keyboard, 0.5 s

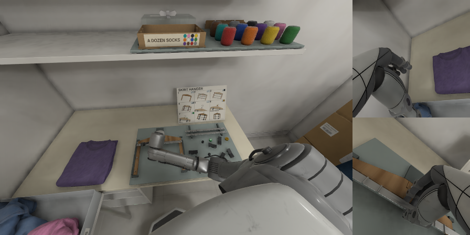R -118 728 457, 2 100 2, -6 -1 100, 11, tips 16 35 134, 26 62 135, 8 63 135, -11 47 60. L -604 364 92, 0 100 0, 48 0 -88, 104, tips 9 10 133, 25 -112 135, 6 -113 135, -11 -113 131. Base. Head -29 46. Camera 1535, 0 72 70, 100 0 0

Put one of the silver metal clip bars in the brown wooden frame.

R> f6 x11
